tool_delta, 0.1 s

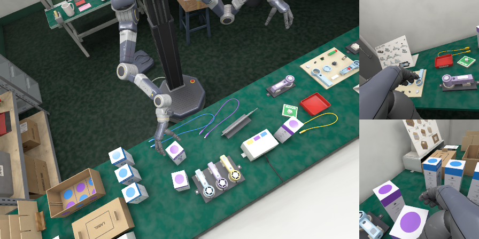R -154 928 296, 48 71 -51, -73 0 -69, 93, tips 15 -7 124, 21 101 125, 3 100 125, -13 101 122, -27 98 106. L 462 801 951, 4 97 -26, -81 18 56, 96, tips 15 12 123, 21 -106 124, 4 -106 125, -13 -107 122, -28 -104 102. Base. Camera 1111, -11 90 43, 99 12 0

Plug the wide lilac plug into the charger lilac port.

R504500488500500500501t500500500i500500500m500500500l500503499 L500500500500500500500
